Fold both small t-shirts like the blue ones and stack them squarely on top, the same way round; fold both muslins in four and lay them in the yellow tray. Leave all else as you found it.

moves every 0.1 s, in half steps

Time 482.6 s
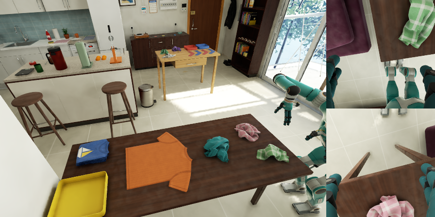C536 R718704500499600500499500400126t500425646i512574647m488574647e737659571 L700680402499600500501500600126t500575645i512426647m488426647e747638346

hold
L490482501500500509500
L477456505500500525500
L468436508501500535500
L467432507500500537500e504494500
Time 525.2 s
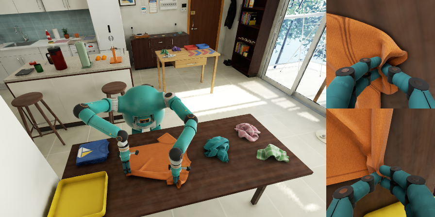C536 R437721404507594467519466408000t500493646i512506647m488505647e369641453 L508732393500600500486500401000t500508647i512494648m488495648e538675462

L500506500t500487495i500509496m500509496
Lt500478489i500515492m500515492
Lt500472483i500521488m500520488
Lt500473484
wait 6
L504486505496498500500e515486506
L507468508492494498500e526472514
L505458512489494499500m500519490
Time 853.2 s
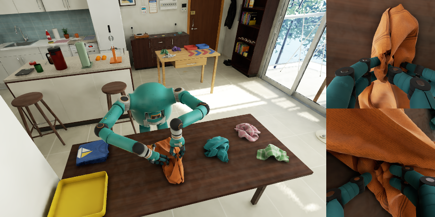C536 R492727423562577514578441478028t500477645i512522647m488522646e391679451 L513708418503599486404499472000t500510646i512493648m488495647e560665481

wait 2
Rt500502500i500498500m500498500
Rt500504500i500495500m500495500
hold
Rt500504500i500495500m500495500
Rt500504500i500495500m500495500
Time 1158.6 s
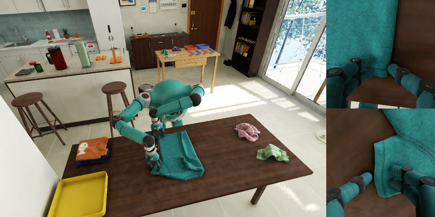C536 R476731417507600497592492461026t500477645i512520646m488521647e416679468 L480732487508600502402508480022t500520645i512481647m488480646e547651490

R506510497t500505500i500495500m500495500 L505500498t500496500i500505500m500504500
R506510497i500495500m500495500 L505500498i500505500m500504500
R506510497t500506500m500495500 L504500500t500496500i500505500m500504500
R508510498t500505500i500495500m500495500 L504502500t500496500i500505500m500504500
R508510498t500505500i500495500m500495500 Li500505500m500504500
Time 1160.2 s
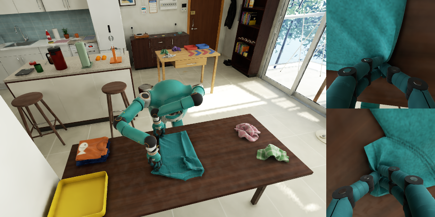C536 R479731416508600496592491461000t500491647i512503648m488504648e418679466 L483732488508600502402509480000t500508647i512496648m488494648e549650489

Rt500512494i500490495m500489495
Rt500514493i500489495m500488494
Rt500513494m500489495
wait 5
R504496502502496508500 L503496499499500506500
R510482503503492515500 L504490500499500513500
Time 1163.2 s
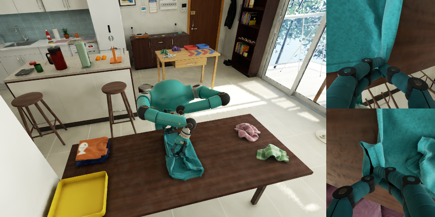C536 R512711423462590476588542520000t500493645i512497645m488502647e465655463 L495723490449586498416450478000t500508647i512496648m488495648e597654493

R542510511497486514500e557504509 L515506501499498515500
R541512509497486514500 L514508503499498515500
R535518508497488514500 L513508505499498513500
R528520506498490512500 L512508502498500512500
R526522507499492511500 L509510500499500511500
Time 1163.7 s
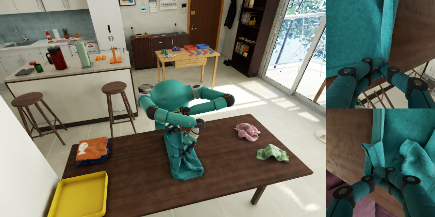C536 R522714425454583469579554528000t500493645i512497645m488502647e478657466 L498725491438578496424439478000t500508647i512496648m488495648e607659496

R526522507499492511500 L508510502499498511500
R526522507498492512500 L510510503497498510500
R524522506498492512500 L510508503497498510500
R522522505499494511500 L508510502497500510500
R520522504498494508500 L506510501499500511500
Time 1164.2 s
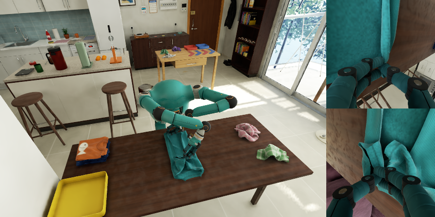C536 R528720427448578465571562533000t500494645i512497645m488502647e489663469 L500727491431572493430432478000t500508647i512496648m488495648e613665498

R519524503498494508500 L506510501499498511500
R516522504498496508500 L506510501498498508500
R510512503499498506500
L500502500499500502500
hold
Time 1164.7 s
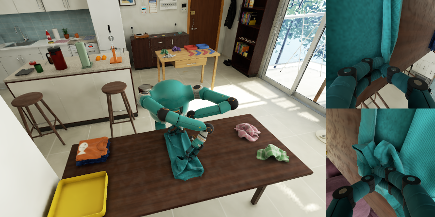C536 R532724428445574462566567534000t500494645i512497645m488502647e494666471 L501729492427568492435427479000t500508647i512496648m488495648e616669500

L500500500
hold
hold
hold
R499500497
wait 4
R504502500
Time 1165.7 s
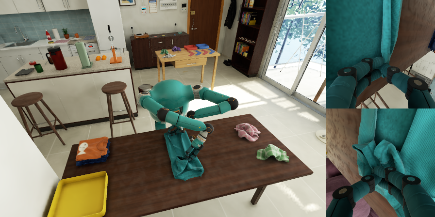C536 R532724427445574462566567534000t500494645i512497645m488502647e494666471 L501729492427568492435427479000t500508647i512496648m488495648e617669500

R509502500
R513500501 L503502499
R513500501
R512500500
R511502501 L502500501
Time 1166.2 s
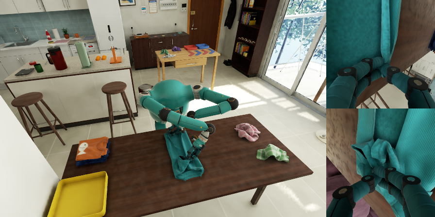C536 R534724427445574462566567534000t500494645i512497645m488502647e497668473 L502729491427568492435427479000t500508647i512496648m488495648e617669500

hold
R503500499
hold
hold
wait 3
L499500502
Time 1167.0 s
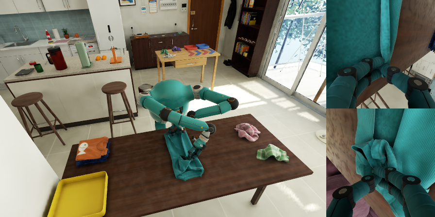C536 R535725427445574462566567534000t500494645i512497645m488502647e498668474 L502729492427568492435427479000t500508647i512496648m488495648e617669501

hold
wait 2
Rt500509496i500498499m500492496 L500498500t500488494i500509495m500508495
R502498501t500500498i500507501m500502498 Lt500498497i500499498m500499498
Rt500490500i500517502m500513500 L501498498t500510499i500488499m500489499
R502496501t500486501i500514501m500516500 L500498500t500514499i500484499m500486499
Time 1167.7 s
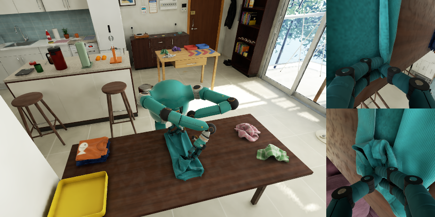C536 R536724428445574462566567534000t500492644i512502645m488505646e498668474 L502729492427568492435427479000t500509645i512494646m488492646e617669501

Rt500485501i500514501m500516500 L502496501t500514500i500484500m500486500
R501498498t500493500i500511501m500509500 Lt500507500i500491500m500492500
R503498499t500498500m500503500 L500496500i500497500
R503498499
Ri500502500 L500498500
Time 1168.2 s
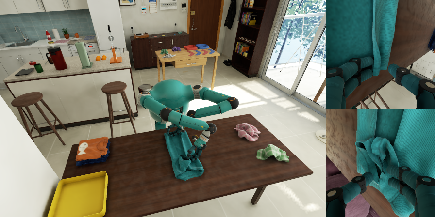C536 R536724427445574462566567534022t500479646i512518647m488519647e499668474 L502728492427568492435427479025t500521645i512480646m488479646e617669501

R500498500 L500498500m500501500
hold
R500498500
hold
hold
R509494505 L509494500499500497500e504480505
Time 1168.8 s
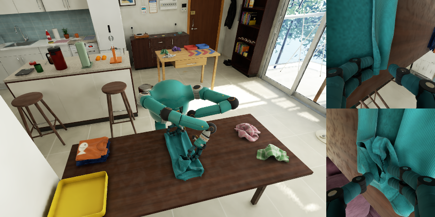C536 R536723427445574462566567534022t500480646i512519647m488519647e499668474 L502728492427568492435427479024t500521645i512480646m488480646e617668501

R517488511 L519490503501500494500
R519486515 L522488505500502491500
R517488514 L521490507500502491500
R518486512 L519488503499500493500
R517486511501498498500 L521488503502498492500
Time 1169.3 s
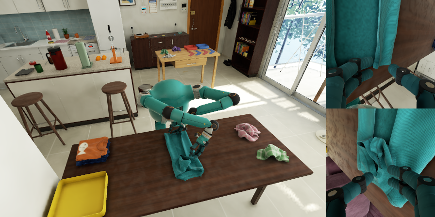C536 R541720431445574462566567534022t500480646i512519647m488519647e503667478 L507725493432573492430432479024t500521645i512480646m488480646e619661504

R502482508507494492500 L529480498505492487500
R484476500511488488500 L536474492510486482500
R475474495515486485500e434458466 L538470489512482479500
R474476497516486484500 L538472489513482477500e497452519
R476474498516486484500 L540470490513482477500
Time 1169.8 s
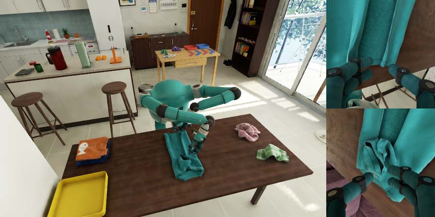C536 R538714431457583465569555547022t500480646i512519647m488519647e491659471 L517719491445583491424446465024t500521645i512480646m488480646e621652509

R476472498515486485500 L540470490512480479500
R477474496515486485500 L538472489512480479500
R477474496515486485500 L539472487512480479500
R475476495516486484500 L539472487512482479500
R474478497515484485500 L538472485512480479500
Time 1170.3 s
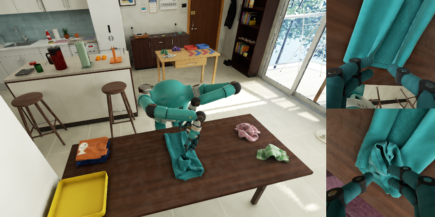C536 R532707431474592472568538563022t500480646i512519647m488519647e475654466 L528711488464593492423466446024t500521645i512480646m488480646e620644514

R471486495511480488500 L533480473510474485500
R463496493510478490500 L529490456507470492500
R459500491509476491500 L526496448503466495500
R459500491508474490500e435500494 L525496446503466495500e494490499
R461500492508474490500e436500497 L524494447503466495500
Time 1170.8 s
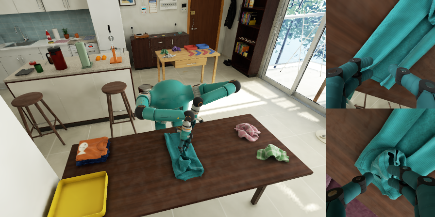C536 R523705429489597476556525579022t500480646i512519647m488519647e457654463 L537708477474596490439476424024t500521645i512480646m488480646e619641514

R461502492508476490500 L526494448501466494500
R462502490508476490500 L526494448501466494500
R462500490508474490500 L527494446503466495500
R459500491508474490500 L524494447502466496500
R459500491508474490500 L524494447502466496500
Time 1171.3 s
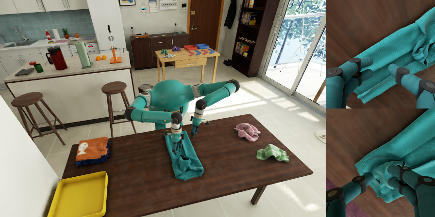C536 R512705427503598482537516591022t500480646i512519647m488519647e441656463 L544706462483597485465480408024t500521645i512480646m488480646e616640512

R461500492509476491500 L524494447503466495500
R465500492508476490500 L525496450503468495500e477490487
R478502495 L515498469500480496500e485490494
R492500498501496498500 L506498489499492497500
R500500500
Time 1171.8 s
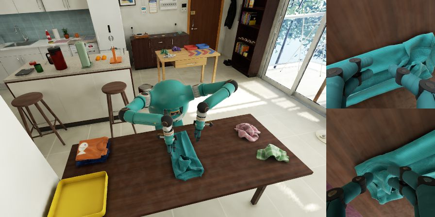C536 R505705425512599488523509597022t500480646i512519647m488519647e432659464 L549705452489598484486483403024t500521645i512480646m488480646e613639509

hold
hold
hold
R509502496487492502500t500505500i500495500m500495500 L504500489501496503500
R518506492476486503500 L511502476501490503500
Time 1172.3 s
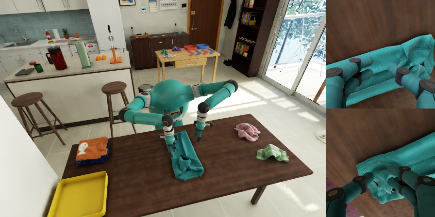C536 R507705425511598482519516597018t500482646i512517647m488517647e432659464 L549705451489598484488483402024t500521645i512480646m488480646e613639509

R521508491471484502500t500505500i500495500m500495500 L514502471501488503500
R519510490469484503500t500505500i500495500m500495500e496494503 L515502472501490503500
R519508490469484503500t500503499i500498499m500498499 L513502473500490504500
R519506490470484501500t500503500i500497500m500497500 L514502471500488504500
R519508490470484501500t500504499i500497499m500497499 L514502471501488503500
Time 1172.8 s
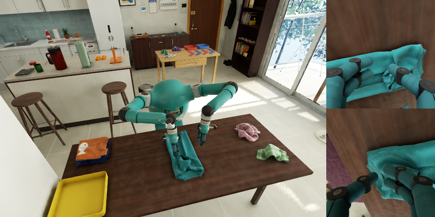C536 R512707421514589457505543590007t500488645i512512646m488512646e432658464 L553705443487598483499483401024t500521645i512480646m488480646e612641507

R519510490469484503500t500501500i500499500m500499500 L513504473503490504500
R521510491469484503500t500503498i500498499m500498499 L513504473501490503500
R521510491469484503500t500499501i500500501m500500501 L515502472501488503500
R518510492469484503500 L514500471501488503500
R518510492470484501500t500498501 L513502473501490503500
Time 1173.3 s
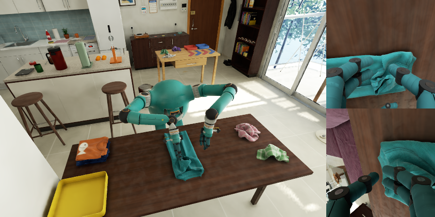C536 R518710418520574435491567574005t500488646i512511647m488511647e432661463 L557706435486598484510485402024t500521645i512480646m488480646e611643505

R518516496469492503500 L507502483499494502500
R520522502469500503500
R521524507469504503500
R521522507471504502500
R518522505481502501500
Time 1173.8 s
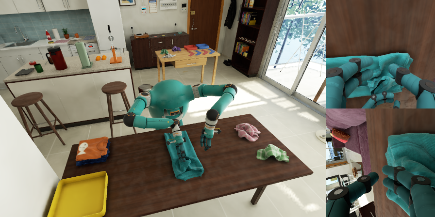C536 R523715419518554418489584553006t500488645i512511647m488511647e439667461 L558706434486598483512484402024t500521645i512480646m488480646e610644504

R516522504
R514520503e523508496
R514520503e520504497
R514520503
R514520503
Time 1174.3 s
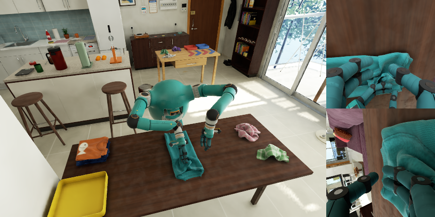C536 R527720420518553417490585552006t500488645i512511647m488511647e444670460 L558706434486598483512484402024t500521645i512480646m488480646e610644504

R510518503
R506514501
R504512500
R504512500
R504512502499500502500
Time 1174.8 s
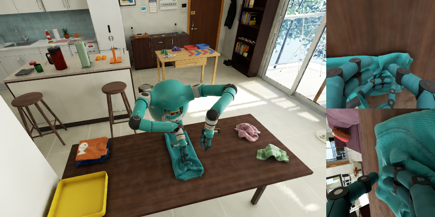C536 R528724420518553417489585552006t500488645i512511647m488511647e447672459 L558706434486598483512484402024t500521645i512480646m488480646e610644504

R504512502
R502508501500500500500
hold
R500500500
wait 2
R498502499
R498506499
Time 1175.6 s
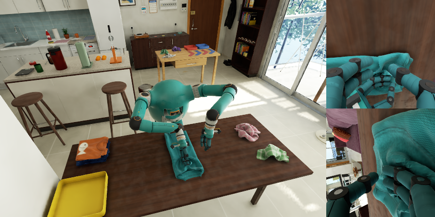C536 R529725420517553417489585552006t500488645i512511647m488511647e448674459 L558706434486598483512484402024t500521645i512480646m488480646e610644504

R498508499
R498508499
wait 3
Rm500501499
Ri500501499
R500496500t500495500i500507499m500507499
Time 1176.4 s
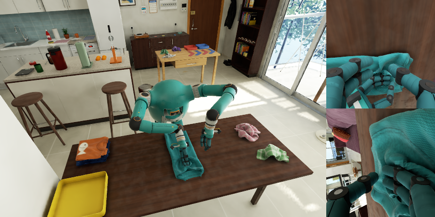C536 R528727420517553417489585552005t500488645i512510647m488510646e447674459 L558706434486598483512484402024t500521645i512480646m488480646e610644504

R497482501t500486500i500518499m500518500
R496468503i500520500m500520500
R497462505i500513500m500516500
R495464502504502500500i500503501m500504501
R485470494517502502500i500498501m500498501
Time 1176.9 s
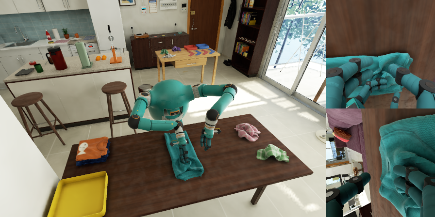C536 R527719421517554418489584553037t500474645i512528646m488530646e446670460 L558706434486598483512484402024t500521645i512480646m488480646e610644504

R474476486528504504500m500496501
R471476482533504502500i500498500m500497500
R471476482535504503500m500498500
R470476484535504503500
R470476484533504502500
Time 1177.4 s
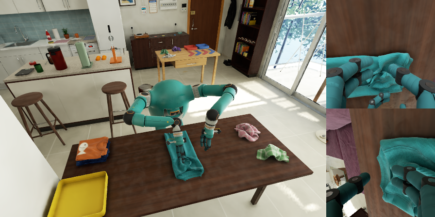C536 R520713417513576436489565575034t500474645i512526647m488525647e439663461 L558706434486598483512484402024t500521645i512480646m488480646e610644504

R471478482532504504500
R471478482534504505500
R471476482535504503500
R475480486530504503500e508486502
R486490492517502502500
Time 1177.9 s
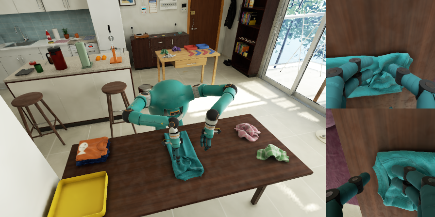C536 R512708413508592462490539591034t500474645i512526647m488525647e438659462 L558706434486598483512484402024t500521645i512480646m488480646e610644504

hold
R500500500
hold
B501499500
B507493500
L501500498 B514486499
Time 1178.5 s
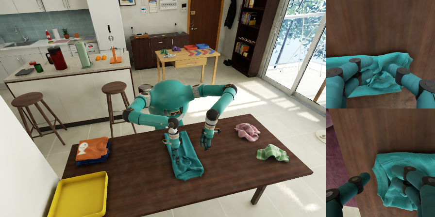C536 R512707412508593463490537592034t500474645i512526647m488525647e438659461 L557706433486597482512484402024t500521645i512480646m488480646e610644503

B518481499
B517483499
B509491500
hold
hold
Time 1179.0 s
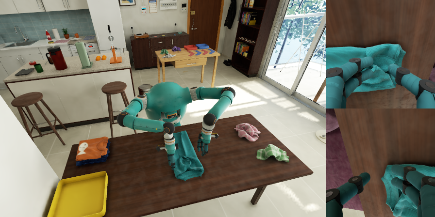C536 R505708404508593464490537592034t500474645i512526647m488525647e432659454 L551706425486598483511485402024t500521645i512480646m488480646e604644495

hold
hold
hold
hold
R512514495512504500500 L498514483507486499500t500503500i500497500m500496500
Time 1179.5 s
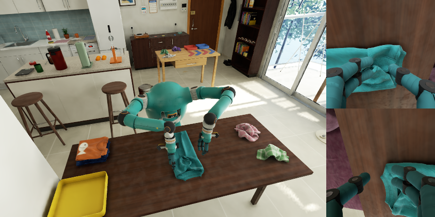C536 R506707404508593463490537592034t500474645i512526647m488525647e433659454 L552706425486598483511484402024t500521645i512480646m488480646e605644496

R522528489525508500500 L494532465514474499500t500505500i500495500m500495500
R527536485530510499500 L493540455517470498500
R527534485530510499500 L495538456517468498500
R526534487529508498500 L493536459517468498500
R526534487528508499500 L493538459515468497500
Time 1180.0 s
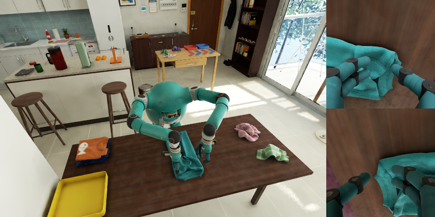C536 R513716401507599488497512599034t500474645i512526647m488525647e448665452 L550715415490599495537499407034t500526645i512475646m488476646e591651484

R526534487528510499500 L494536458515470497500
R525532488526510498500 L494532460514472499500
R515520494517506498500 L496522475508480498500
hold
hold
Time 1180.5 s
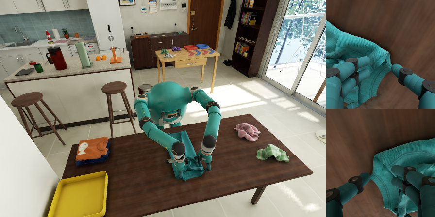C536 R518722400508599507503493600034t500474645i512526647m488525647e466671453 L549723408492600503556507417034t500526645i512475646m488475646e576661477

R499500497499500502500
hold
hold
R500518500503500499500 L500518500502500501500
R499536497 L500538500504500502500
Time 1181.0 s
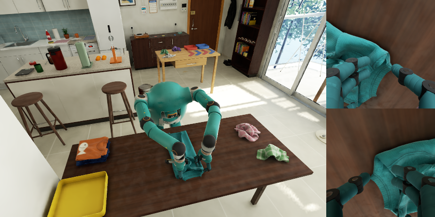C536 R517724400507599507503492600034t500474645i512526647m488525647e467671453 L549723408492600503555507417034t500526645i512475646m488475646e576662477

R500546496504500500500 L500548500505500503500
R500542496504500500500 L501542498503500504500
R502526501 L500526500
R500508500
R500506500
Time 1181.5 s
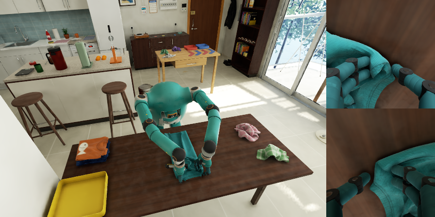C536 R518731399507599510503490599034t500474645i512525647m488525647e470676454 L549732408490599505555510417034t500526645i512475646m488476646e576667476

L500502500502500501500
Rt500499501
Ri500499500
hold
Rt500498501
hold
Rt500504500i500495500m500495500 Lt500496500i500504500m500504500
R501506503t500505500 L500502500
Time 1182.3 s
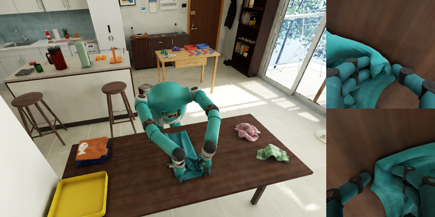C536 R518731399507599510503490599032t500475645i512525647m488524647e470676454 L549732408490599506555511417033t500526645i512476646m488476646e575667476

R500506504i500495500m500495500 L499502502t500496500i500504500
R499506506t500505500i500495500m500495500 L498500504t500496500i500504500m500504500
R500506504t500505500i500495500m500495500 L496500503t500496500i500504500m500504500
R500506504i500495500m500495500 L496500503t500496500i500504500
R500506504t500505500i500495500m500495500 Lt500496500i500504500m500504500
